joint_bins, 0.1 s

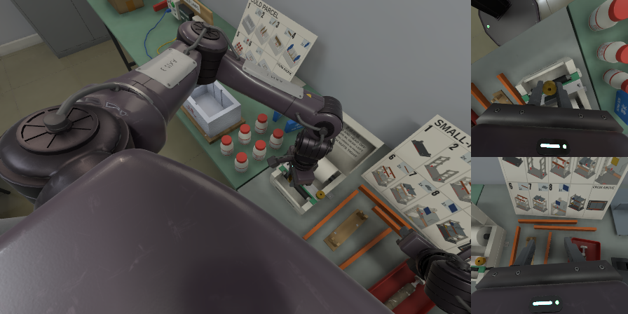R joints 64 72 -98 126 -26 -53 -64, 465 -245 197, 64 -5 -76, -7 -100 0, 59. L joints 76 28 -102 95 -72 -14 113, 431 91 131, 0 0 -100, 69 73 0, 26. Torso joints 873. Base. Camera 105 43 766, 36 33 -87, 67 -75 0

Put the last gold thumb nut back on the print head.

128 128 128 128 127 128 128 137 127 130 133 118 126 130 157 0 128 128 128 128
